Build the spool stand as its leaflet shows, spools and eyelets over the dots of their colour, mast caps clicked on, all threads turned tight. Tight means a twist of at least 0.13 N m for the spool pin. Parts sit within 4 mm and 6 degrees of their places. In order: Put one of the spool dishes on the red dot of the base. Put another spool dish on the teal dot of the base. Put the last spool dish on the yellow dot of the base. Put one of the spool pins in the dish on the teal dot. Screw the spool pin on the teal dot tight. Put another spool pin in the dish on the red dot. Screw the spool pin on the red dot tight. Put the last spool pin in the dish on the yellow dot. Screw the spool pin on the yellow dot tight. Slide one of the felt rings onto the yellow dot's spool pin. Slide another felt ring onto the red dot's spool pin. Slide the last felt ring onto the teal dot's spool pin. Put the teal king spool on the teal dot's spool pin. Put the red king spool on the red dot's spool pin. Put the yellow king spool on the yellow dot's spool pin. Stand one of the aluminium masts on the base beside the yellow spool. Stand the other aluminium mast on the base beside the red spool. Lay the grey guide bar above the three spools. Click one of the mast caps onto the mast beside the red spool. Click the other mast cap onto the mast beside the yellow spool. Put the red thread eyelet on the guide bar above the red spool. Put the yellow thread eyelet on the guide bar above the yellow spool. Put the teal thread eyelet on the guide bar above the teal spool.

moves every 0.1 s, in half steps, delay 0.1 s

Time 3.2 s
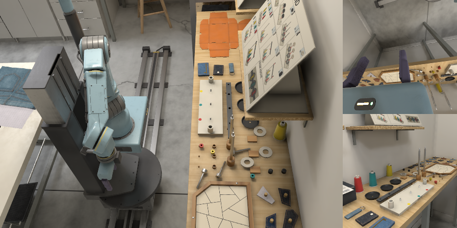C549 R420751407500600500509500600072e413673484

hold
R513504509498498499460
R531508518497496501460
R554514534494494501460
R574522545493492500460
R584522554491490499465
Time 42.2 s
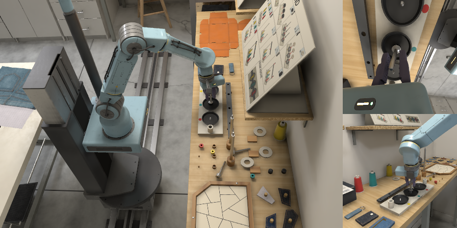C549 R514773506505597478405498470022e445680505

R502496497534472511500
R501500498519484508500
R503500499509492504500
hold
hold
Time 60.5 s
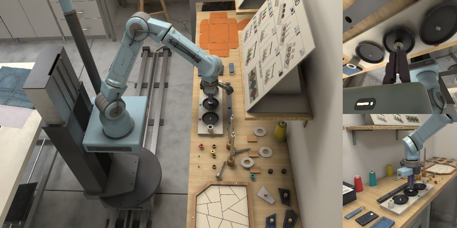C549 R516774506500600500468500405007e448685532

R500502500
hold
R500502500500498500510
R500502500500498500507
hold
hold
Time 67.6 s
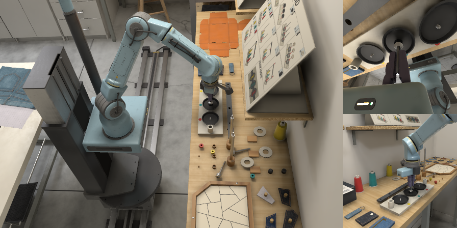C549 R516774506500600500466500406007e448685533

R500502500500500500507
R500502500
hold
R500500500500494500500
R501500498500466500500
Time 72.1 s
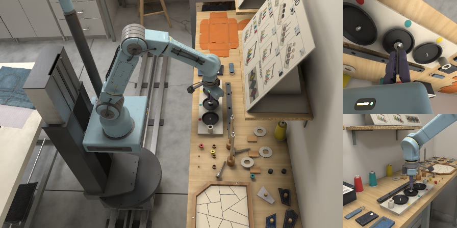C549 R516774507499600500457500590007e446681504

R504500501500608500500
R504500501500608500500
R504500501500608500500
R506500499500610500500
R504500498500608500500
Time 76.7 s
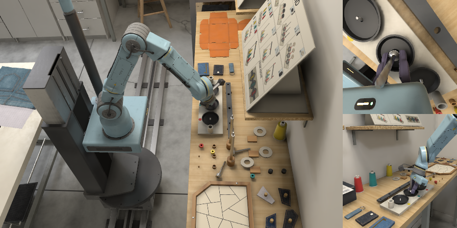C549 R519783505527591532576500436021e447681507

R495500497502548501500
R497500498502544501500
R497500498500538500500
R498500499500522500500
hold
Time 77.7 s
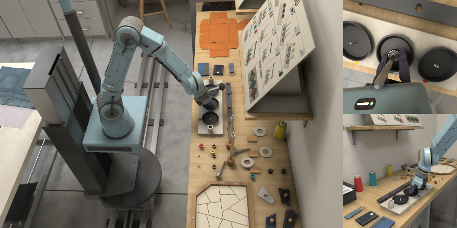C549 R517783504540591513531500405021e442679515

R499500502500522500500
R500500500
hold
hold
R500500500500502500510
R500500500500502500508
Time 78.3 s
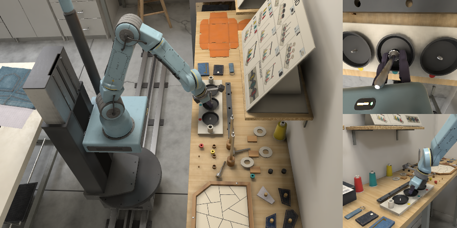C549 R517783504541591506515500401021e441678519

hold
hold
R500494500
R501484496
R502460494
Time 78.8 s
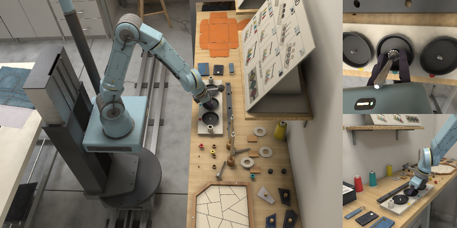C549 R517782504541591506514499401029e440678519

R501432496
R498414499
R498410499
R503430488499490494488
R510462468497476486500
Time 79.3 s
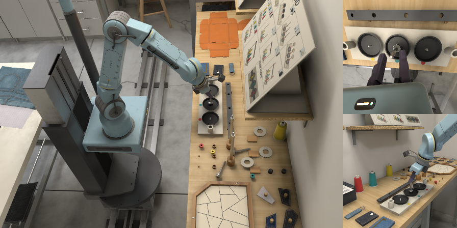C549 R517764503542591506515500401029e429674519

R515488452495466482500
R518504452493464481500
R518512455495466482500
R517514456495466482500
R526522450486462486500
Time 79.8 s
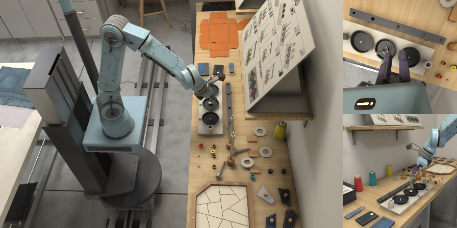C549 R521761492551584516541492409017e430674511

R545536436468456490500
R564550430449458497500
R571552430434470501500
R566542431434488509500
R551528431443508517500e578550560
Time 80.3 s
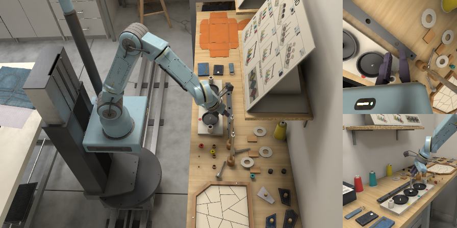C549 R534771475551586504568462437017e448682507

R537516431451522523500e576558570
R527508434461532527500e580570568
R520504438472542534500e581578547
R513500441480548537500e579580515
R506502448488548535500e569572479
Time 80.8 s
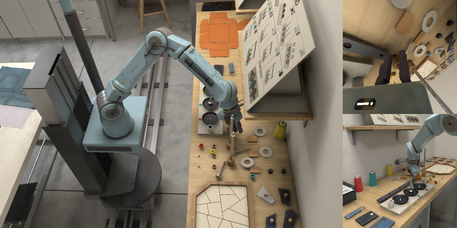C549 R543776456525589462567456441017e470699521

R501504460500544532500e557562454
R497504464509540530500e551558435
R499508473514536526500e542558427
R497510479517532521500e534552421
R495508482518532519500e527552420
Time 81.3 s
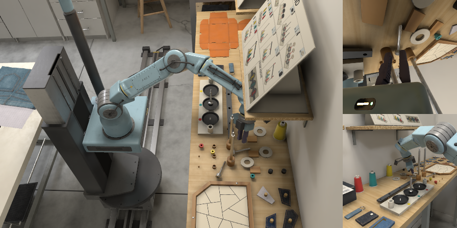C549 R544777445481590462550475417017e486716509

R495506482519530518500e524558417
R498508484519528515500e520564420
R496508488518526512500e517566425
R497506493514518507500
hold
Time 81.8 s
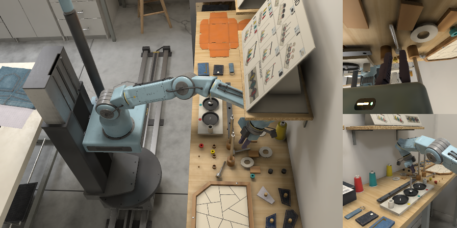C549 R543779441460590486528497404017e492732487

R501500503
hold
R500502500
R500510500500502500500
R500522500
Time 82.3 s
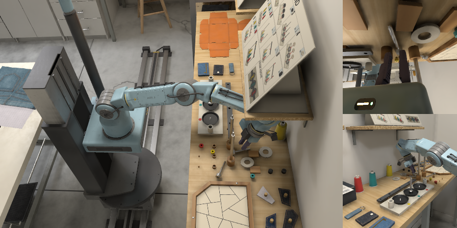C549 R543780440458590489525500403017e492735484

R500532500501502498500
R499532502501502498500
R499528504
R501520506
R499510504
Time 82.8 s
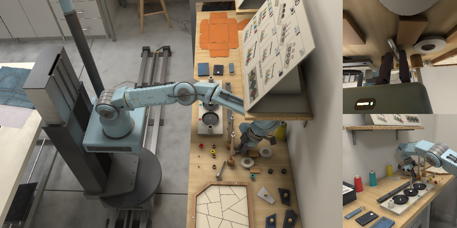C549 R543787441459591491523500403017e493736486

hold
hold
R500502500500500500484
hold
hold
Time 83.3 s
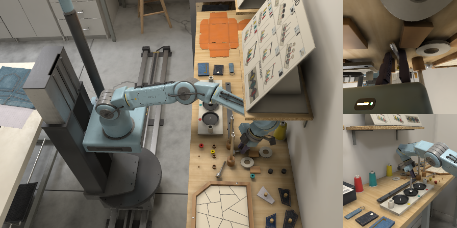C549 R543788441459591491523500403017e493736487

hold
hold
hold
hold
R499496497
R499490497
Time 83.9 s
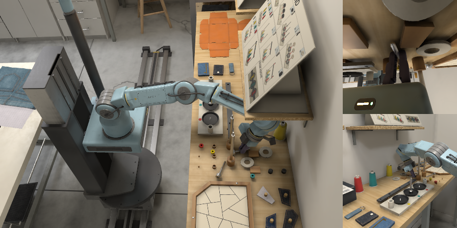C549 R543788441459591491523500403007e493735487

R500484500
R500482500
R500488500
hold
hold
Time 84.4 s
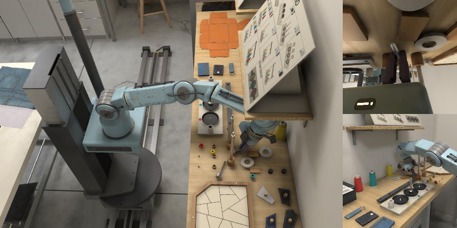C549 R543785441459591491523500403007e492735486

R502494501499486502500
R502486504496468502500
R504480515489446502500
R508478524483426503500
R515474539476420503500
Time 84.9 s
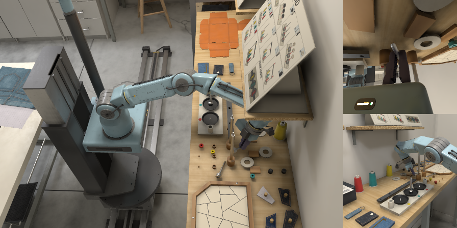C549 R544782443463589474551496414007e491729493

R517472550470426502500
R508472568471446504500
R487476580476472510500
R463488581486510517500
R440498575497544522500e508524549
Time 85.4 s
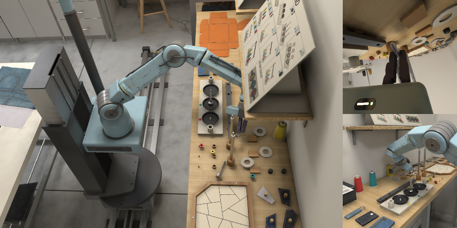C549 R544775460478577441585486450007e483713519

R429506570510566521500e517530526
R422508573520578516500e512518503
R423508569531580501500e494486487
R433504556538574480500
R451496541538558461500
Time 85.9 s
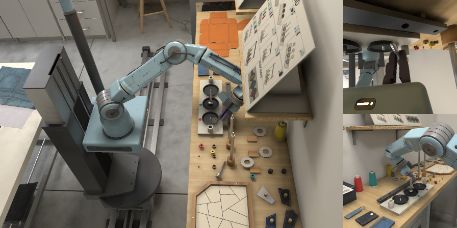C549 R524777479444580480540506408007e483715525

R471492526534538446500
R488488518526522436500
R501480513521510430500
R511474509517500427500
R516474506514494430500
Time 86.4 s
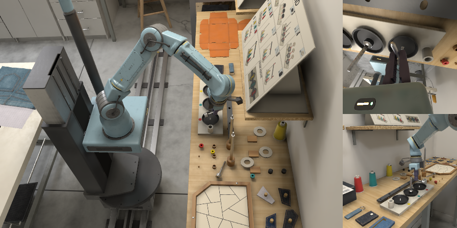C549 R519774485495599515523516404007e463693523

R516476506511492433500
R514478504512492436500
R506480502513492441500
R499486497513494448500
R495490497511496452500
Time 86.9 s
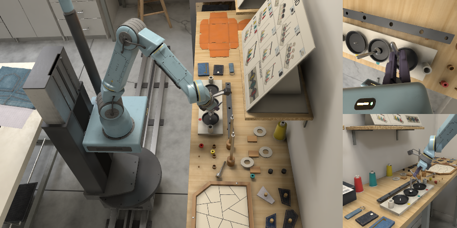C549 R522768486549583528537509407007e443679513

R492492497512498453500
R489496495514500454500
R486496493514500454500
R483498493513500456500
R481500492512502457500
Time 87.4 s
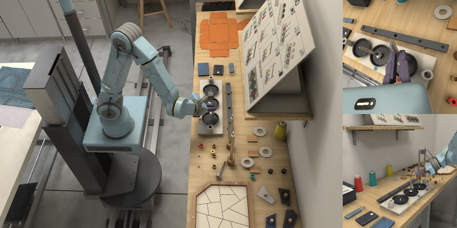C549 R519767485578551536540503408007e440678504

R486504493510502468500
R493508496
R498510499501500496500
hold
hold
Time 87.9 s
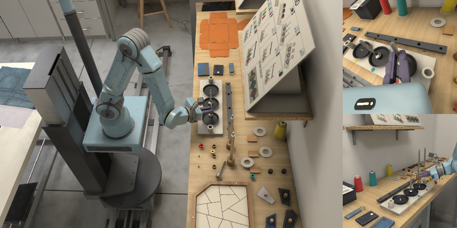C549 R516768484587533537539501408007e446681499

hold
R499506502
R497512501497498501500
R497514501
R499514502
R500512500
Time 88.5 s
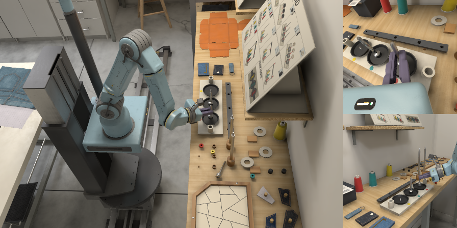C549 R516770484586534537540500408007e447682498

R500510500
R500506500
hold
hold
R500506500499500502515
hold
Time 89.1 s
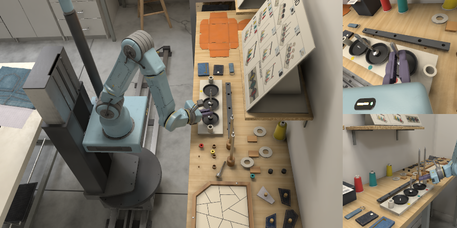C549 R516772484586534537540500408007e449683497

R502502501500500500500
hold
R502498501497496505500
R500498500493486514500
R503500499486474524500
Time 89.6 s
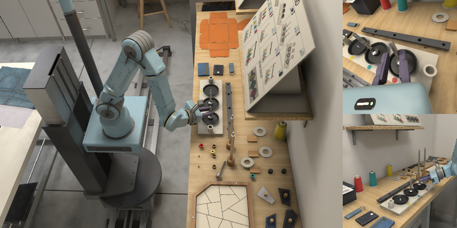C549 R516772484585536538541500409022e449683498

R504500498479464534500
R505500496473460540500
R502502497466458540500
R503504499459454540500e518506531
R502504501454450539500e530514549
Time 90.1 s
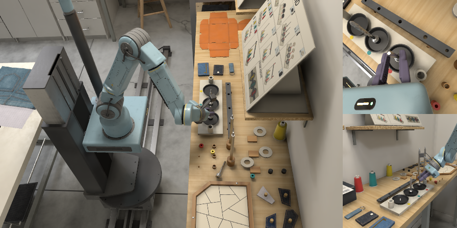C549 R517772484554567550568499427022e447681500

R499504504446446538500
R499504504442444533500
R499502504438444528500
R501504503443450520500
R499502504456462512500
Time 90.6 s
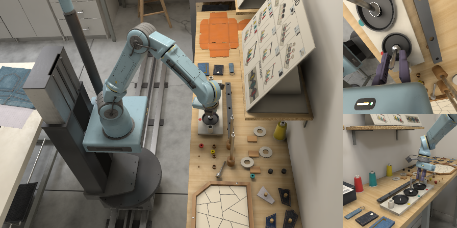C549 R517773484507597521595499470022e453685513

R499502502474478507500
R501502503489490502500
hold
hold
hold
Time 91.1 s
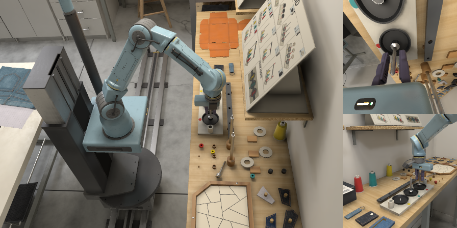C549 R517773484500600500599500489022e453685520

hold
R490500501
R484500502500500500478
R488498499
R497500501
hold
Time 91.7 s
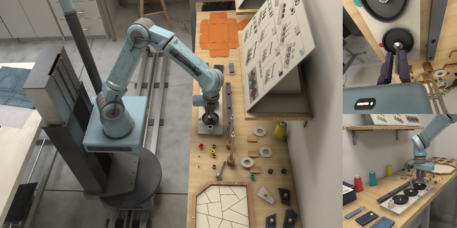C549 R515773485500600500599500489009e451684520

hold
hold
R497500501500506500500
R498500499502530501500
R497500498502558501500
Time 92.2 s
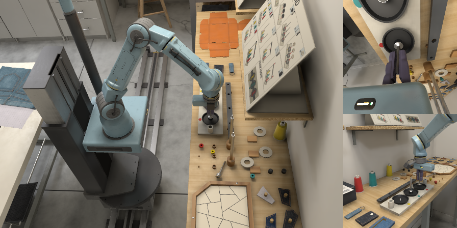C549 R515773485500600500599500485007e451684520

R497500498500582500500
R497500498502596501500
R495500497502604501500
R494502498500602500500
R494502498500604500500
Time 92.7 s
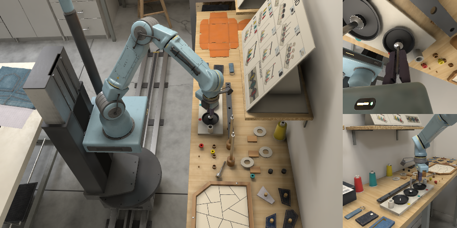C549 R515773484500600500556500417007e454688528

R494502498502604501500
R493502500502602501500
R493502500500602500500
R493502500502602501500
R493502503502600501500
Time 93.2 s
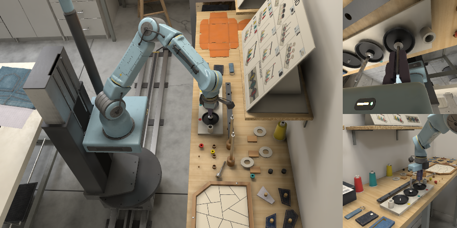C549 R514773484500600500464500407007e460695540

R493502503502578501500
R494502501502554501500
R494502501502528501500
hold
hold
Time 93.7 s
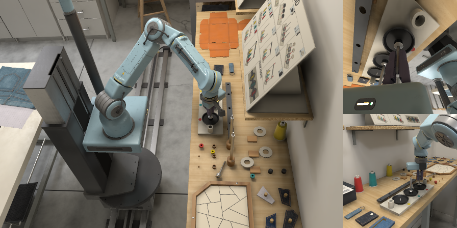C549 R514773484500600500422500437007e465703548

R496502502500500500510
R496502502500500500507
hold
hold
R499500497502494501500
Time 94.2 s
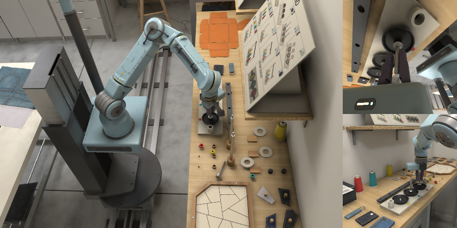C549 R513773484500600500422500437014e465704548

R501500496502468501500
R499498494501436498500
R501498496499410497500
R505500496498394499500
R508500498500388500500
